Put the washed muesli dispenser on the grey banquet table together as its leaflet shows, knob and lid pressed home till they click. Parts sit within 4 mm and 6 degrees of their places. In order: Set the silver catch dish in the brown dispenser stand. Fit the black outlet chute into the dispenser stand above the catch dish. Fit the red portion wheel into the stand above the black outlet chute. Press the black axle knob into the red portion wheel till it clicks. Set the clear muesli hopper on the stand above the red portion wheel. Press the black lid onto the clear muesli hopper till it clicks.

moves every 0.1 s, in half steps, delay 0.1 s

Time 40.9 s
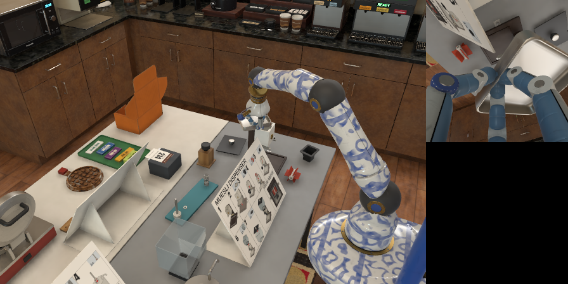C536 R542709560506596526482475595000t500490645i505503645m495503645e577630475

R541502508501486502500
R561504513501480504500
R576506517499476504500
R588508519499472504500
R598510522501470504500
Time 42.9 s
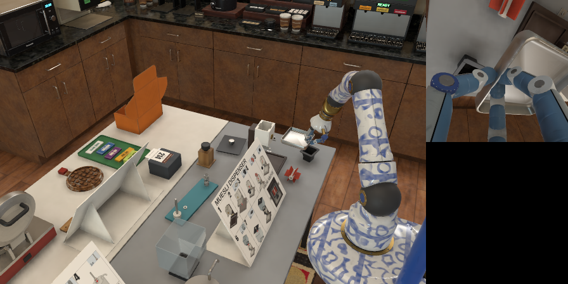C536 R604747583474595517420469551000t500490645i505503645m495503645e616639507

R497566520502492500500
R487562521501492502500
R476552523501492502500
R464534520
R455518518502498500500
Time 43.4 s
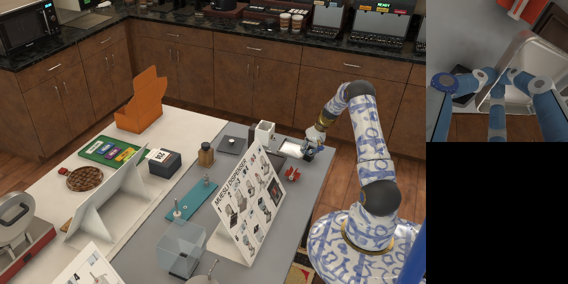C536 R601765589471595515416468544000t500490645i505503645m495503645e617653517

R451508517
R451504515e464516506
R453506509
R456512504
R461518499
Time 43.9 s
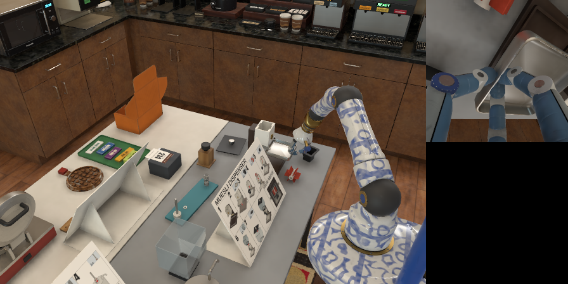C536 R588768593471595515416467543000t500490645i505503645m495503645e609659520

R466524494
R472526489
R478524488
R487514493
hold
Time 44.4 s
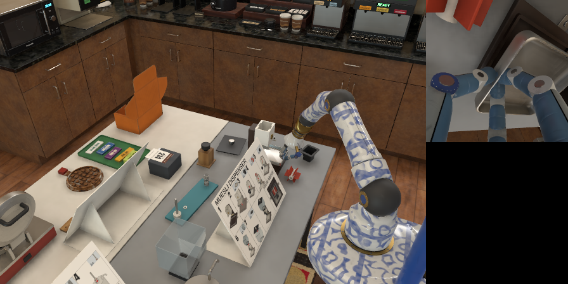C536 R579775591471594515416467543000t500490645i505503645m495503645e604663521

hold
hold
hold
R500500500
R498502501
R495504503
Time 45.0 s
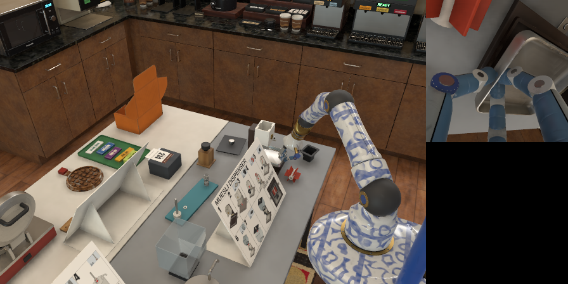C536 R579776591471594516416467543000t500490645i505503645m495503645e604663521

R495506503498500500500
R495508503
R495506505
R495506503
R495506503
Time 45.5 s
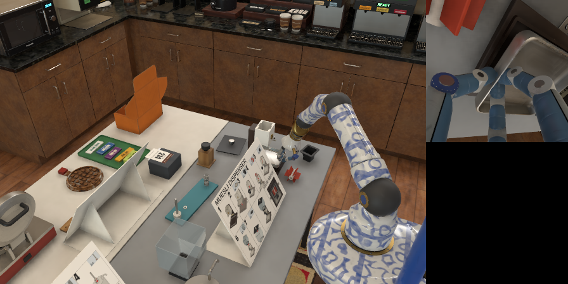C536 R577778592472595515416468543000t500490645i505503645m495503645e602666521

R495506503
R495506503500498500500
R495506503
R495508503500500500500
R495508503
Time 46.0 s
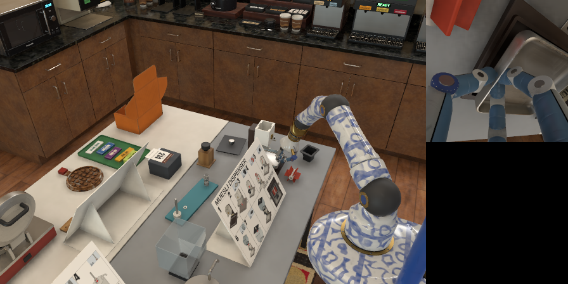C536 R576780593472595514415468543000t500490645i505503645m495503645e601669522

R495508503500500500500
R498508501
R500508500
R500508500
R500508500
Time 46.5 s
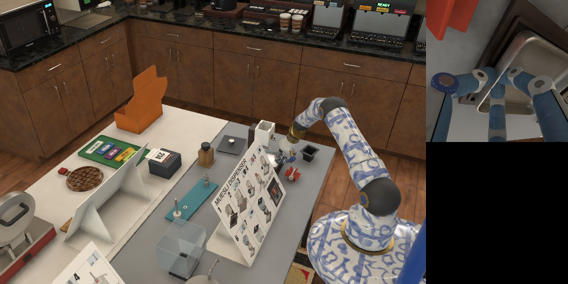C536 R575783593472595514415469543000t500490645i505503645m495503645e601671523

R500508500
R500498500
hold
hold
hold
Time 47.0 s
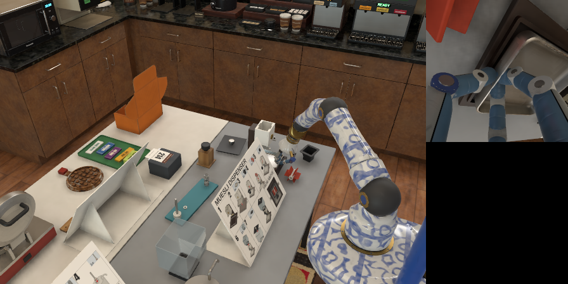C536 R575783594472595514415469543000t500491644i505504645m495504645e601671523

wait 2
R500500500t500524484i470482471m530482471
Rt500516490i479487481m521487481
Rt500500498i498498495m502498495
R500496500t500488502i513507501m487507501
R502484500t500486503i514507502m485507502
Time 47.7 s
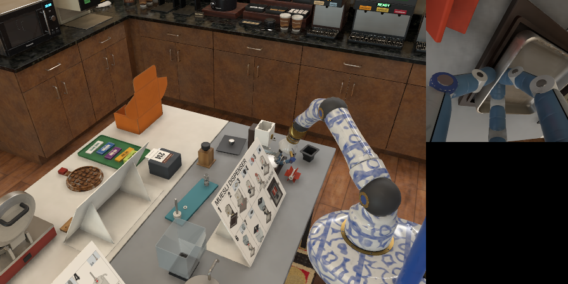C536 R575783594472595514415469543001t500489644i506504644m494505644e601672523

R502470499t500486503i513507503
R509462498t500494501
R519460498500502500500t500499499
R542462498502508500500m499501500
R563464495503512503500t500502500
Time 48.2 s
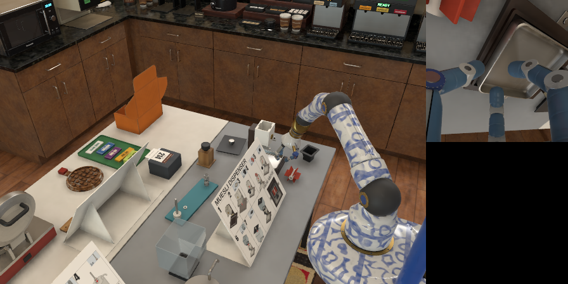C536 R579774593472595515416468544031t500476646i520512647m480511647e602665521

R582462493507514506500
R596462493507518506500
R601462492505520505500
R600464494502518507500
R595470498501516506500
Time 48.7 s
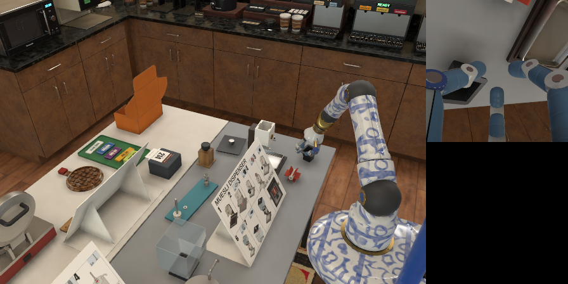C536 R603764591471592525426461555030t500477647i520512647m480512647e618652517

R588478503499514506500
R570490509499510506500
R551500510
R527504507500502500500
hold
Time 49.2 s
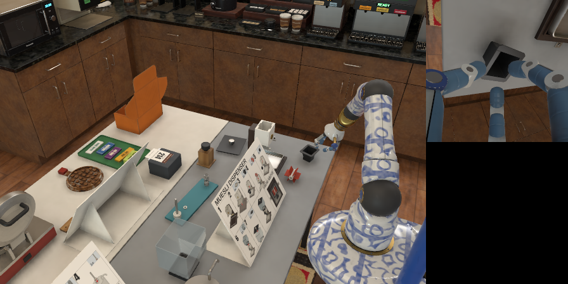C536 R623760593469591528433458562030t500477647i520512647m480512647e631651515

R500500500
hold
R500502502
R498510510
R495522519
R495536530502500500500
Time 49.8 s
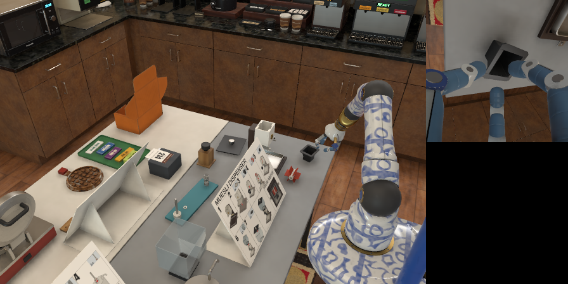C536 R623761594469591528433458562030t500477647i520512647m480512647e631652516

R493544535
R490548531
R486546523e488546522
R486538515502500500500e490536516
R489528510
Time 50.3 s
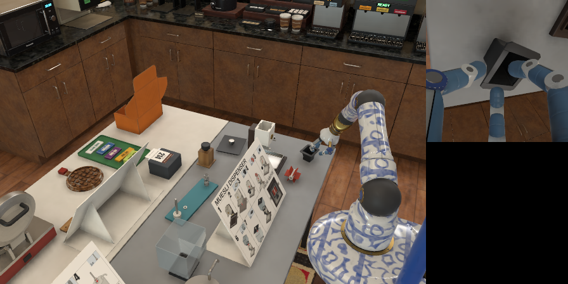C536 R620773602469591528433458562030t500477647i520512647m480512647e629665522

R495514505
hold
hold
hold
Rt500503500i497498500m503498500
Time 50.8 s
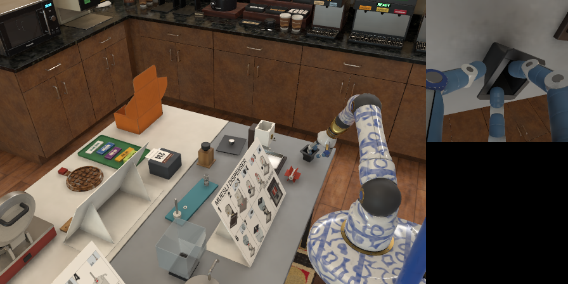C536 R619777603469590529433457561030t500477647i520512647m480512647e629669524

Rt500505500i495497500m505497500
Rt500505500
Rt500505500i495497500m505497500
Rt500505500i495497500m505497500
Rt500505500i495497500m505497500
Rt500501500i495497500m505497500
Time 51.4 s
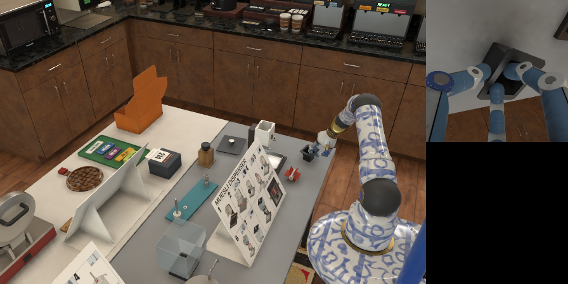C536 R619777603469590529433457561016t500484647i514508647m486508647e629669524

Ri494496499m506497499
Ri494496499m506496499
Ri494496499m506496499
Ri494496499m505496499
Rt500508496i492495495m507495495
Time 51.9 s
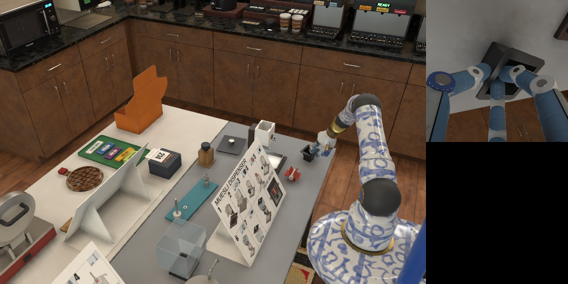C536 R619777603469590529433457561008t500483648i508505648m492505647e629669524

Rt500519490i480488484m520488484
Rt500528483i470482471m530482472
Rt500527482i468482468m532482469
Ri469482470
Rm531483470
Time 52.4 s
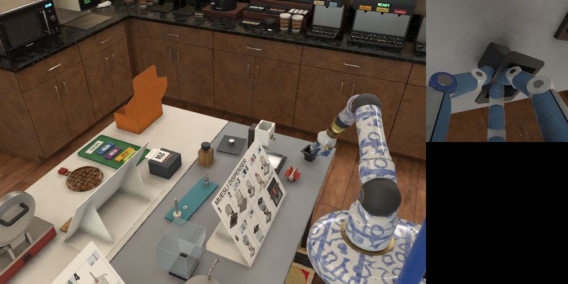C536 R619777603469590529433457561000t500489645i504502645m495502645e629669524

hold
Rm531483471
R500496500
R500484500
R498470500
